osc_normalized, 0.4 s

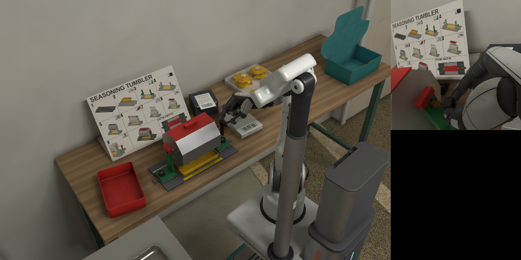R 472 -94 131, 11 81 -57, 99 -10 5, 5, tips 21 49 175, 22 86 177, 9 64 89, -14 61 79, -31 60 72. Base. Camera -465 788 1218, 60 -46 -66, -65 -76 -7

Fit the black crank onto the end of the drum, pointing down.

[-0.001, 0.008, -0.005, 0.000, 0.000, 0.000, 1.00, 0.000, 0.000, 0.000, 0.000, 0.000, 0.000, 0.000, 0.000, 0.000, 0.000, 0.000, 0.000, 0.000, 0.000, 0.000, 0.000, 0.000, 0.000]
